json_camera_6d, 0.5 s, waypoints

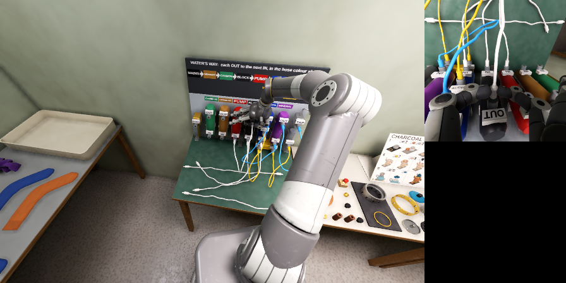R 225 -91 975, -15 51 85, -97 -23 -3, 8, tips 0 -19 157, 30 126 156, 0 12 160, -30 126 156. Base. Head -8 48. Camera 1712, 0 -67 -74
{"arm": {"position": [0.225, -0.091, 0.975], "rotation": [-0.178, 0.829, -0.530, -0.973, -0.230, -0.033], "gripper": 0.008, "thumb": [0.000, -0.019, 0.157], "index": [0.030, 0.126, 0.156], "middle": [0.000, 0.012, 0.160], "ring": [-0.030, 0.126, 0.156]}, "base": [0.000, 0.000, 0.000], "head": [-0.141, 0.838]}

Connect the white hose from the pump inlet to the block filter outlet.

{"arm": {"position": [0.226, -0.094, 0.977], "rotation": [-0.178, 0.830, -0.528, -0.973, -0.229, -0.032], "gripper": 0.000, "thumb": [0.000, -0.015, 0.155], "index": [0.030, 0.126, 0.155], "middle": [0.000, 0.005, 0.157], "ring": [-0.030, 0.125, 0.157]}, "base": [0.000, 0.000, 0.000], "head": [-0.141, 0.838]}
